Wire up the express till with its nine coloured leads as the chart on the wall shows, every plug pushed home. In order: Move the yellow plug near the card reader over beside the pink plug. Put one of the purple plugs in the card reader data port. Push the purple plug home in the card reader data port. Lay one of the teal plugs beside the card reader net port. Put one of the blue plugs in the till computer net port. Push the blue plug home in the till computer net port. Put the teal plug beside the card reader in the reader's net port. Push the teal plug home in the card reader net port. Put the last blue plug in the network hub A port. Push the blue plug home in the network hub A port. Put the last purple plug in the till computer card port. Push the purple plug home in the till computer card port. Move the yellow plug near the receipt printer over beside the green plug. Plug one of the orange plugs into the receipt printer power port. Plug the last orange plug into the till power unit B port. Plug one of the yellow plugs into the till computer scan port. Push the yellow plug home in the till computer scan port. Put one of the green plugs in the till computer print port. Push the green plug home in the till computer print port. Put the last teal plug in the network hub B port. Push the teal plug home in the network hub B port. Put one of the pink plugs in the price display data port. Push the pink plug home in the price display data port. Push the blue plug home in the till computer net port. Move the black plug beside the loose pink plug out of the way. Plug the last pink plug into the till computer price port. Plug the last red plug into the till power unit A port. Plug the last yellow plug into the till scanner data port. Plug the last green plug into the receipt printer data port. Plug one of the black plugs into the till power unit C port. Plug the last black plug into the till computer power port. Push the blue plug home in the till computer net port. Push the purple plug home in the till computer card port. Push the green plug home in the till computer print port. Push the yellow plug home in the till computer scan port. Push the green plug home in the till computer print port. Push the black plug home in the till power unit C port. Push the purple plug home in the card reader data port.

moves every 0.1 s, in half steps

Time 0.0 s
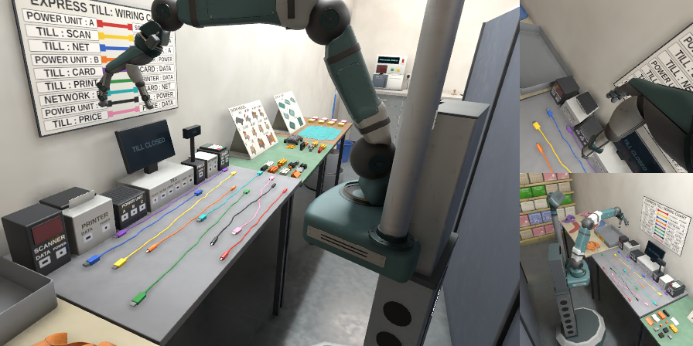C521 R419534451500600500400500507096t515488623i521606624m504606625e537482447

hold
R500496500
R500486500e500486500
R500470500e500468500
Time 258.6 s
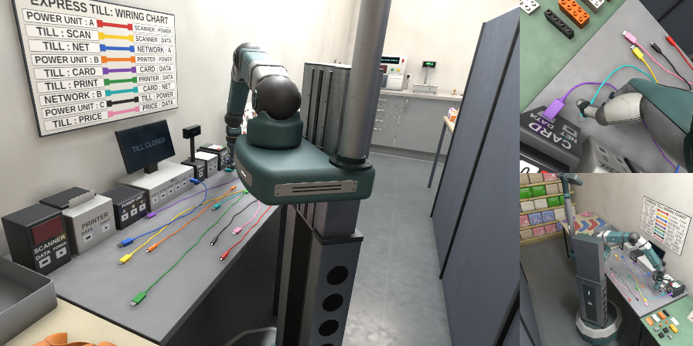C521 R470625596446580528571561464000t564534613i521546619m505537570e491506527

R526464473500494500500
R525468475500494500500
R520476481
R510488489498498500500
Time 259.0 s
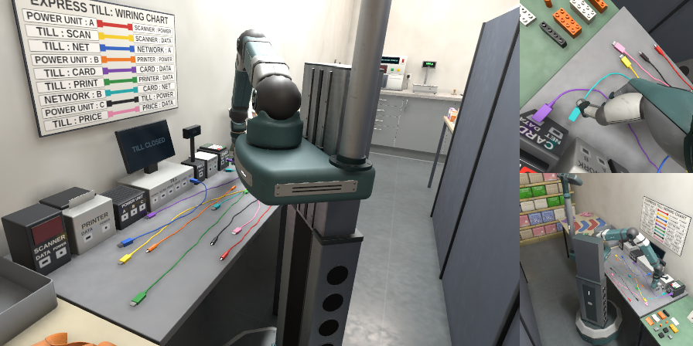C521 R475619591446580527572561466000t564534613i521546619m505537570e494496525

R503496497
hold
R500500500500500500500
Rt497488504i499499500
Rt493504505
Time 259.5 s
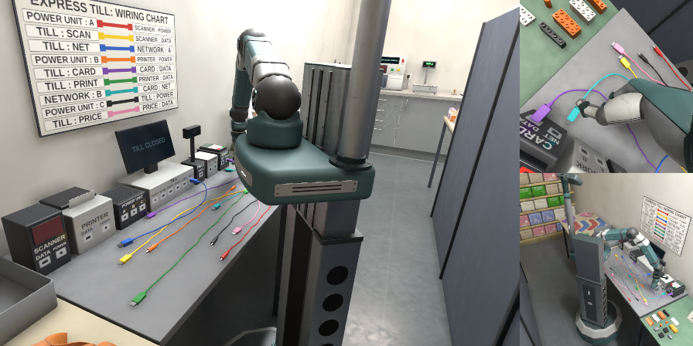C521 R475619591446580526572560466000t564533613i521546619m505537570e494495525

Rt490522499
hold
hold
hold
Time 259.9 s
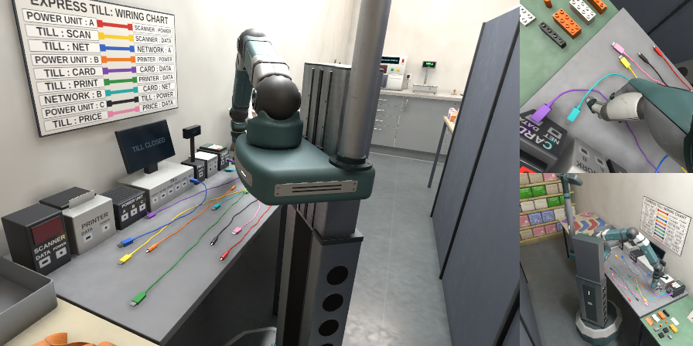C521 R475619591446580526572560466000t554552613i520546619m505537570e494495525

hold
hold
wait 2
R490512511500498500500
R481526523500494500500
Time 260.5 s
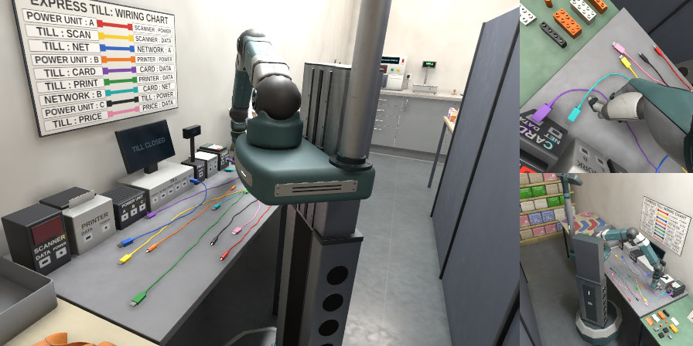C521 R474620592445580526572560467000t554555612i520546619m505537570e494497525

R473534532500494500500
R471536534500494500500
R478536526500494500500
R485534516
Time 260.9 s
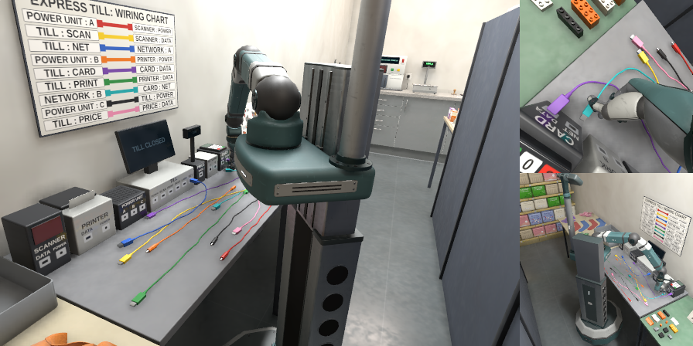C521 R469627598444580523574560469000t554555612i520546619m505537570e491509528

R492528508
R497522503
R500512500
R502506500
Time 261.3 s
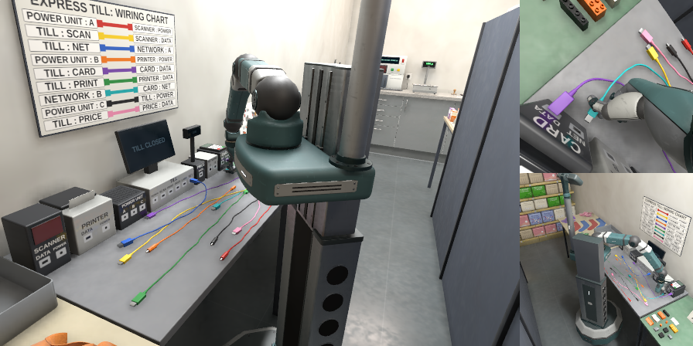C521 R468633599444580522574560470000t554555612i520545619m505537570e491514529

Rt499500499
Rt500496499
Rt500494501
R500500502i501499501
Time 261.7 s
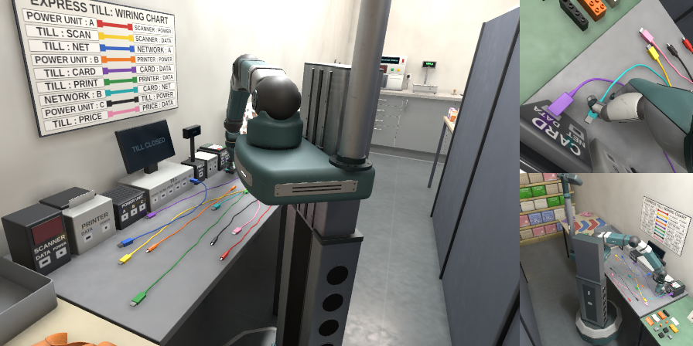C521 R468633599444580522574560470000t554553611i520545619m505537570e491514529

R501502504t500501500
Rt499505498
R500500502t499508497i499500499
Rt498508497i500503500
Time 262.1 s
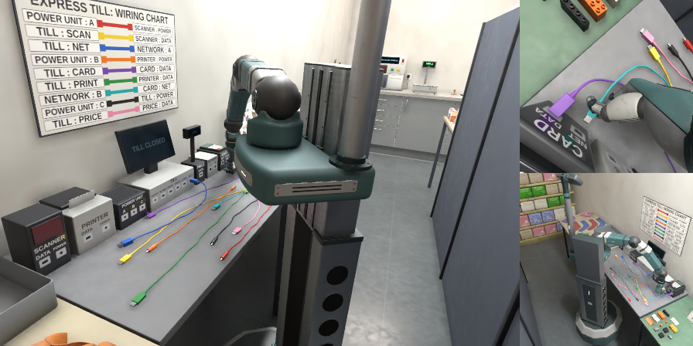C521 R468633600444580522574560470000t554552612i521545620m505537570e491515529

Rt498507497i500504501
Ri499503500
Rt490500503
Rt491495505i499499499
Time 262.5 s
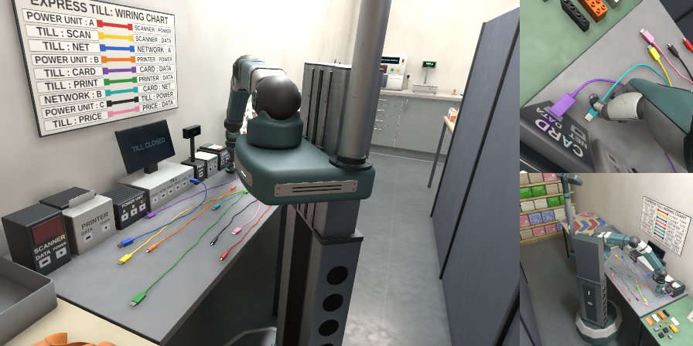C521 R468633600444580523574560470000t552558610i520548620m505537570e491515529

Rt492494505i500497499
Rt494494504i501496500
Rt496494503i501496499
Rt496495503i500496499
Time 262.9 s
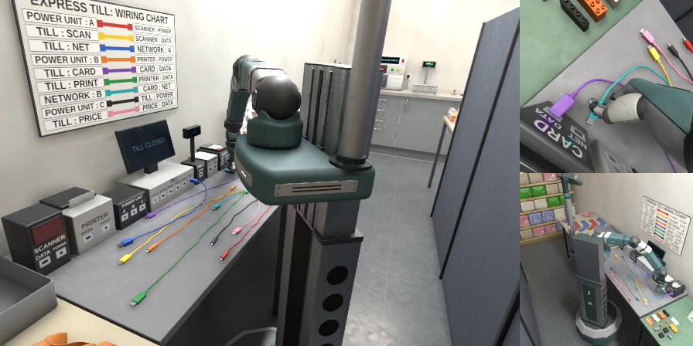C521 R468633600444580523574560470000t549551613i520545620m505537570e491515529

Rt496498502i500496499
Rt496502501i500497499
Rt496505500
Ri501502500
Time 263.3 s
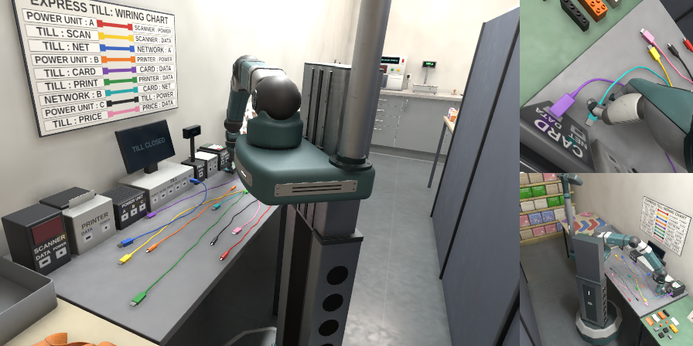C521 R468633600444580522574560470000t550549614i520544620m505537570e491515529

hold
hold
hold
hold
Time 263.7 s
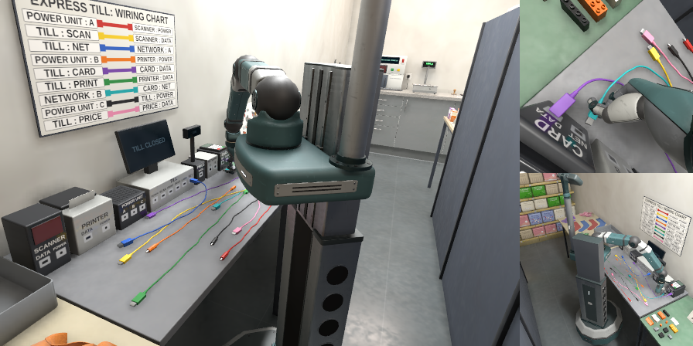C521 R468633600444580522574560470000t551552613i521546620m505537570e491515529

R500498500
R500488500
R500478500
R500472500
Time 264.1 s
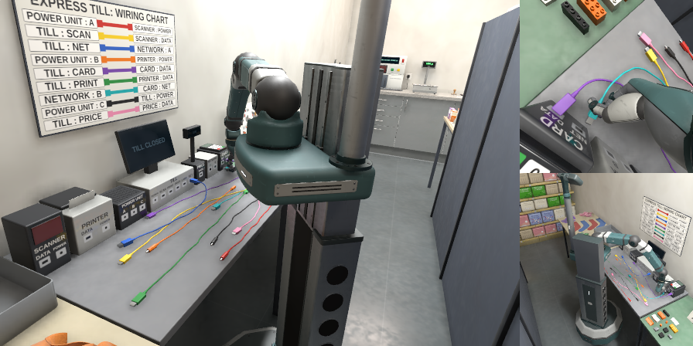C521 R468630600444580523574560470000t551552613i521547620m505537570e491513529

R500474498
R500484500
R500494500500498500500
hold
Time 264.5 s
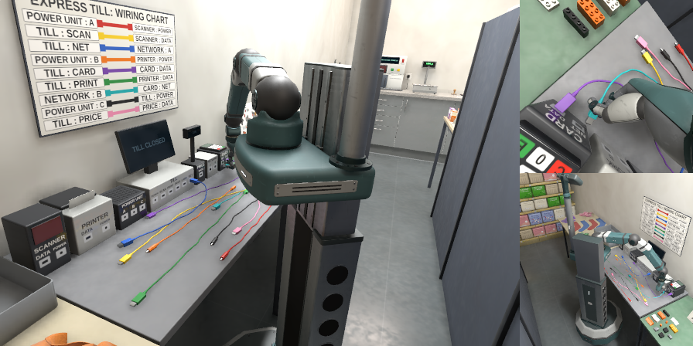C521 R468627600444580522574560471000t551552613i521547620m505537570e491510528

hold
R504488499500502500500
R508478498498504499500
R506480500493508498500
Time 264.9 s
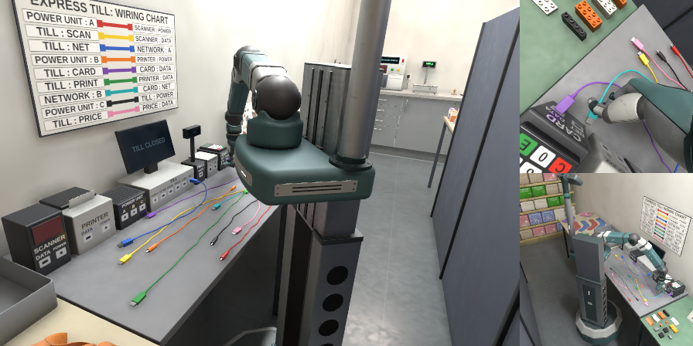C521 R469624600445580522574560468000t551552613i521547620m505537570e492508528

R501488504489512497500
R496494507486514495500
R494494510486516495500
R494496510488516495500
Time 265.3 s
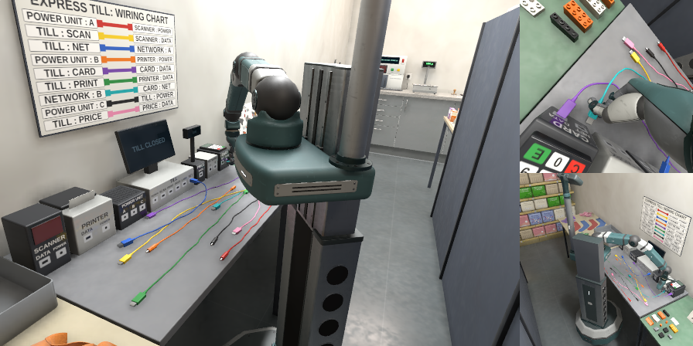C521 R469623601449584520572554457000t551552613i521547620m505537570e491513529

R496496509488514495500
R497498505493510496500
hold
hold
hold
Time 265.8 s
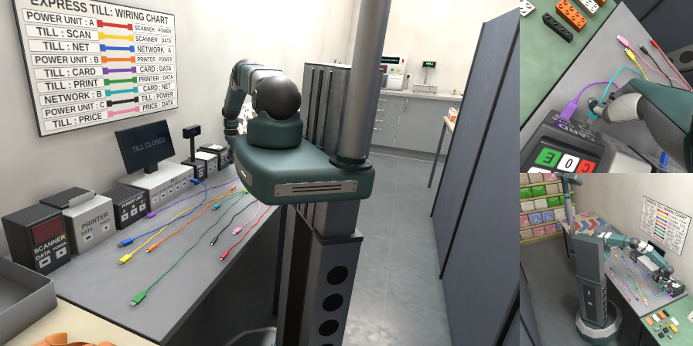C521 R468622602453586519570550448000t551552613i521547620m505537570e490518529

R495500503500498500500
R489500507502496501500
R487500507
R491498504500498500500
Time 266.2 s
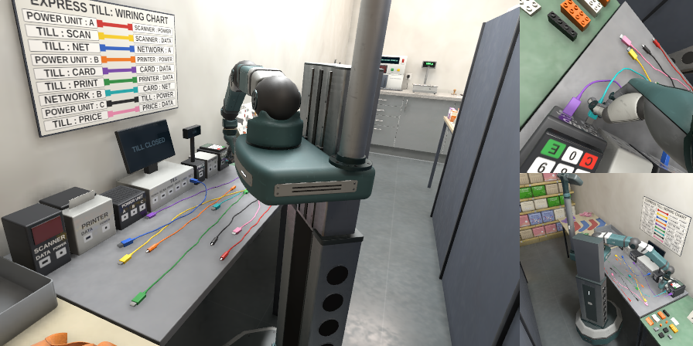C521 R466623603452585519570551450000t551552613i521547620m505537570e490520529

R495498503
R495500503
R494500500
hold
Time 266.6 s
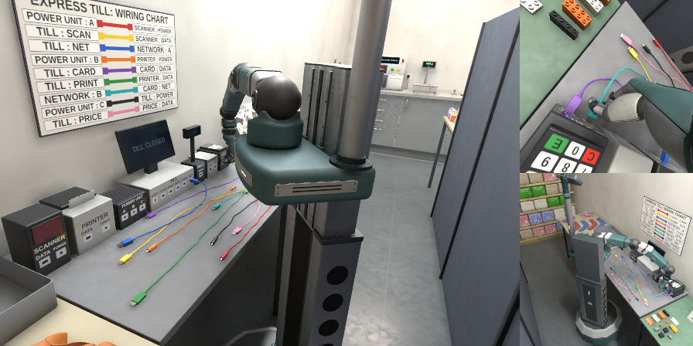C521 R465622603452586519571550450000t550553613i522548621m505537570e489521529

R496500501
hold
R499502502
R499502504
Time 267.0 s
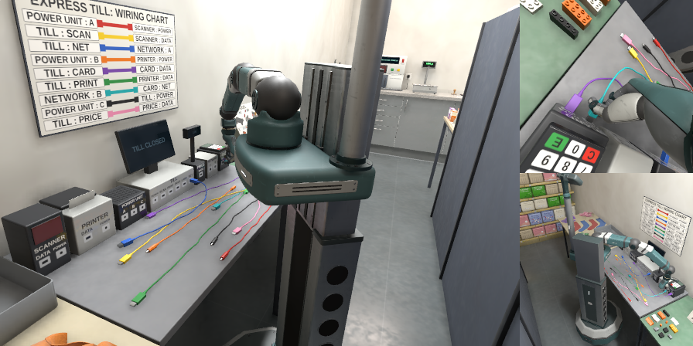C521 R465623604452586519571550450000t550553613i522549621m505537570e489521529

hold
R497500505
R497500503
R496500501
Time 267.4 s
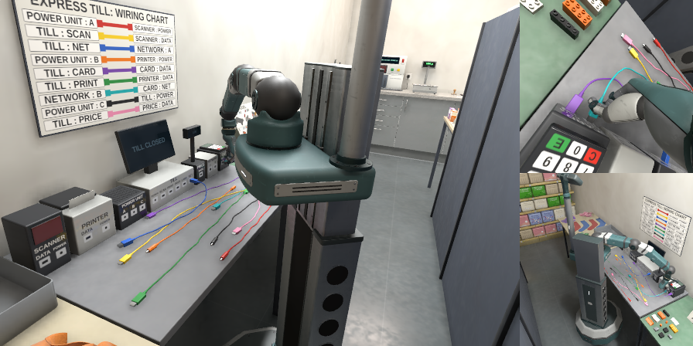C521 R465623604452586519571550450000t550553613i522549621m505537570e489522529

Ri498493497
Ri498492496
hold
Ri500492496
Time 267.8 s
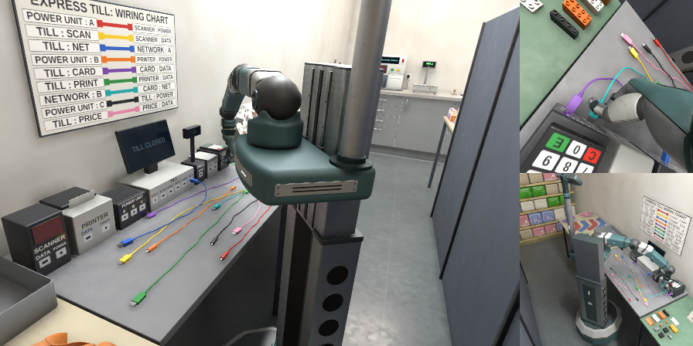C521 R465623604452586519571550450000t549553613i520547620m505537570e489522529

R496500501i500492496
hold
R494500500
hold
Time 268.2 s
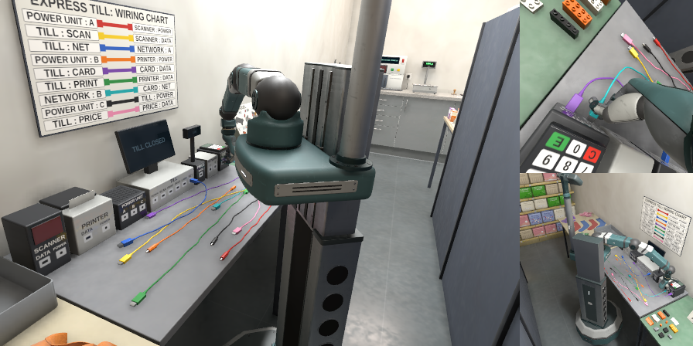C521 R465623604452586519571550450000t549554612i519544619m505537570e489522529

R496502501
R499502504i501504501
R500500508i501505501
R498500507
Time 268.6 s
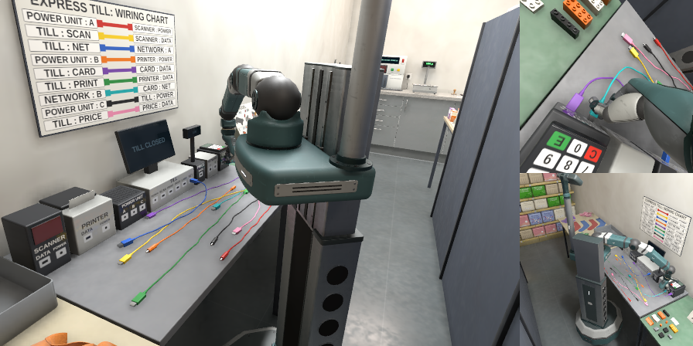C521 R465623604452586519571550450000t549554612i520544619m505537570e489523529

Ri501504501
R498502499i501501501
R495502497i500496500
hold
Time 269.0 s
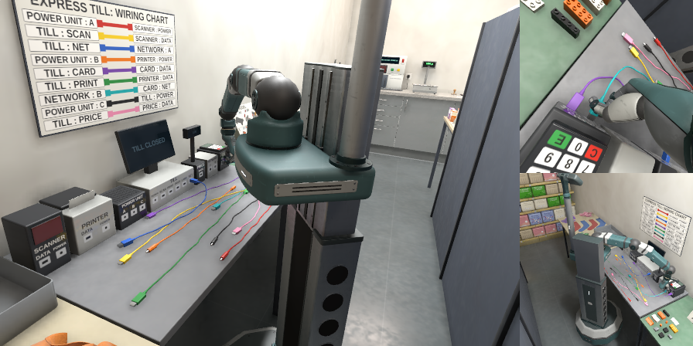C521 R464623604452586519571550450000t550555612i521548620m505537570e489523529

hold
hold
R499500502
hold
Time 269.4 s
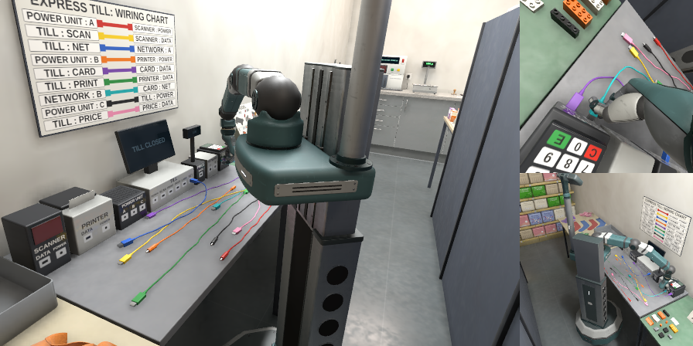C521 R464623604452586519571550450000t550554612i520546621m505537570e489522529

R499502502
hold
hold
R497500503500502500500
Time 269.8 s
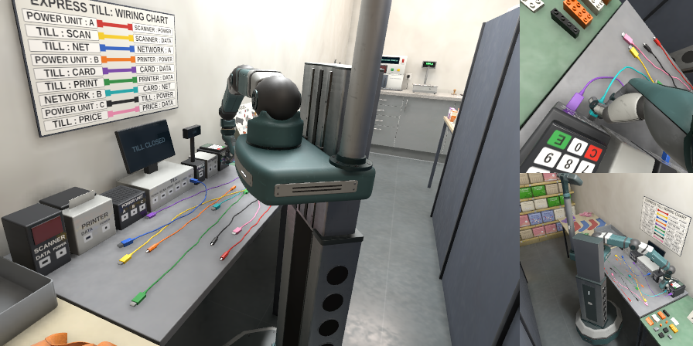C521 R464623604452586519571550450000t550554612i520546620m505537570e489523529

R495500503
R495500503502502500500
R495502505
R495502505
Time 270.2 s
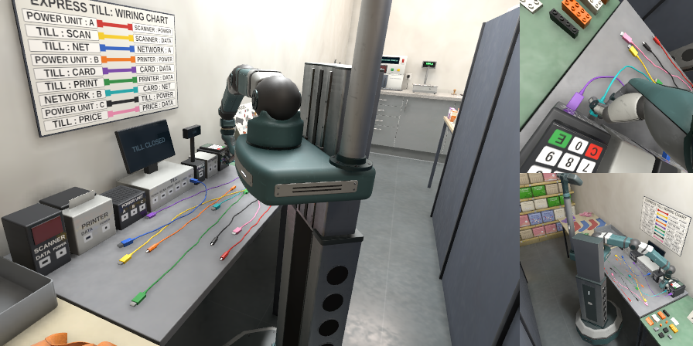C521 R464623604453586520570551449000t550554612i520546621m505537570e488523529

hold
R493502504
R492502502
hold
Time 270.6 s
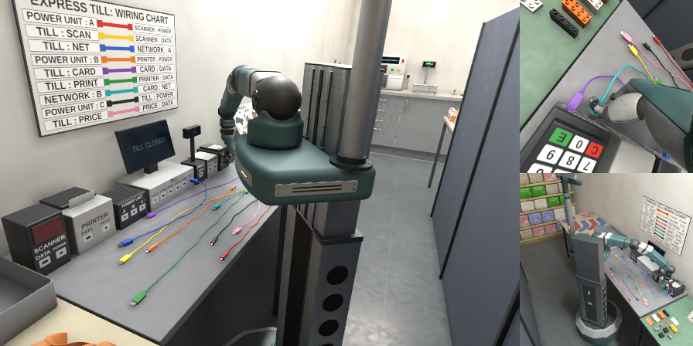C521 R464623604453586520570551449000t550555612i520546621m505537570e488523529

hold
R495502503
hold
hold
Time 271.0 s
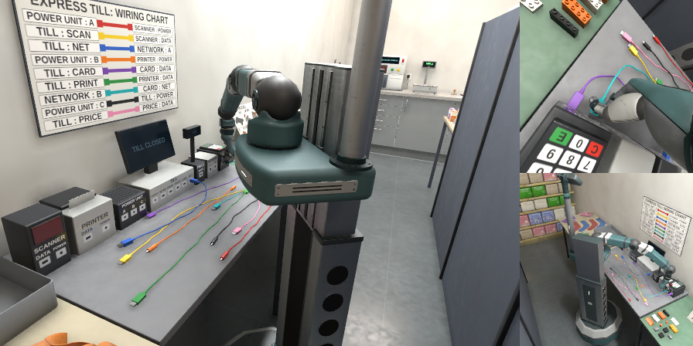C521 R464623604453586520570551449000t550555612i520546621m505537570e488523529

R495502505500498500500
R495502505500496500500
hold
R493504506
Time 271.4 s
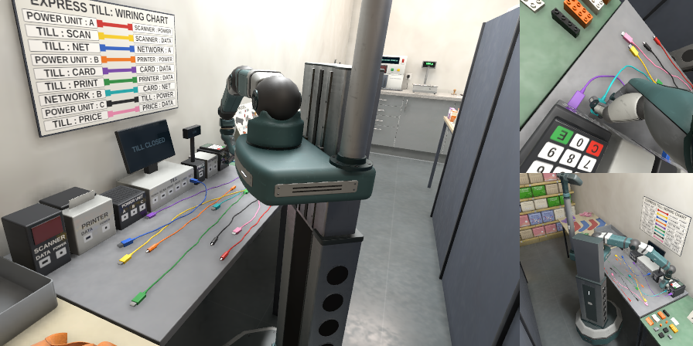C521 R463622604452586519570551450000t550555612i520547621m505537570e488523529

hold
hold
R495502503
R492502502
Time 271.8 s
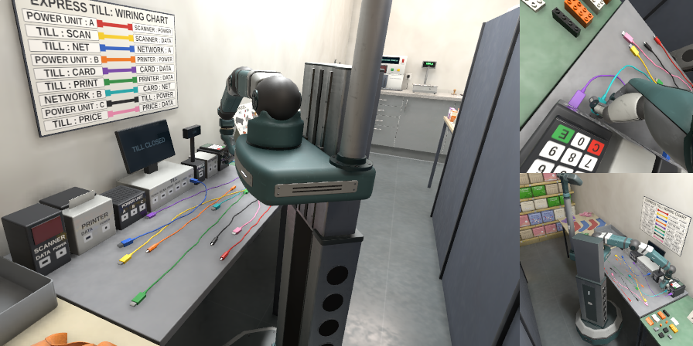C521 R463623605452586519570551450000t550555612i520547621m505537570e488524529

hold
hold
hold
R495502503
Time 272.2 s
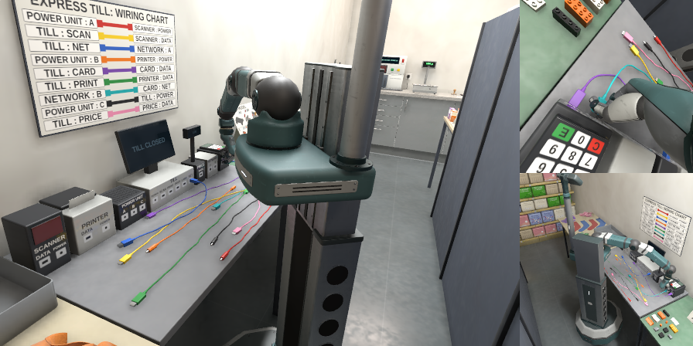C521 R463623605452586520570551450000t550555612i520547621m505537570e488524529

hold
hold
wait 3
R497504503504500501500
R496504501509500502500
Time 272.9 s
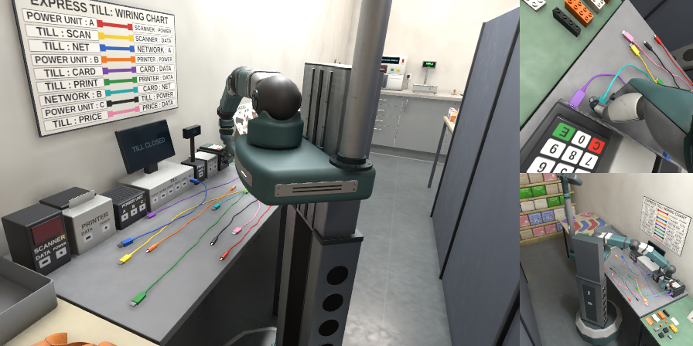C521 R463623605452585520570551450000t550555612i520547621m505537570e488523529

R496504501511498503500
R496504501509498504500
R496502501509498504500
R496504501511500503500
